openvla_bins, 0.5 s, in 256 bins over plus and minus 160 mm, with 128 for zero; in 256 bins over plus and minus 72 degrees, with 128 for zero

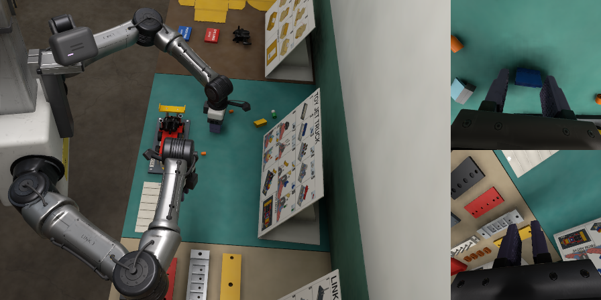R -126 115 1402, -5 63 77, 39 -70 60, 18. L -31 -95 1844, -5 63 77, -19 75 -63, 48. Base. Camera 2194, 5 -63 -78

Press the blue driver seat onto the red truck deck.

128 128 128 128 128 128 48 128 132 132 128 128 128 55 128 128 128
